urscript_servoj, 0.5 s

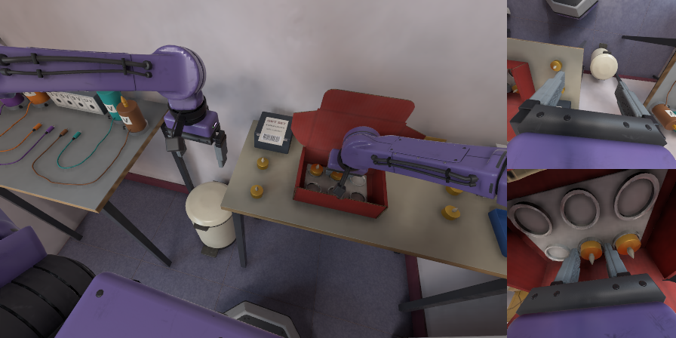R joints 105 22 53 90 -81 -59 85, 597 -98 31, 36 1 -93, -4 100 0, 46. L joints 151 53 35 122 -37 -88 74, 419 245 193, 0 0 -100, 0 100 0, 94. Torso joints 693. Base. Camera 120 22 620, 56 18 -81, 30 -95 0
servoj([1.8377, 0.3926, 0.9255, 1.5642, -1.4093, -1.0271, 1.4776]) # right
rq_move(130) # right
servoj([2.6368, 0.9292, 0.6057, 2.1279, -0.6381, -1.5376, 1.2859]) # left
rq_move(0) # left
set_torso([0.693])
set_base([0.000, 0.000, 0.0000])

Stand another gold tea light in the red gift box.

servoj([1.9790, 0.5021, 0.9467, 1.7345, -1.3354, -1.1223, 1.5067]) # right
servoj([2.6384, 0.9297, 0.6054, 2.1297, -0.6383, -1.5377, 1.2871]) # left
set_base([0.000, 0.000, -0.0003])
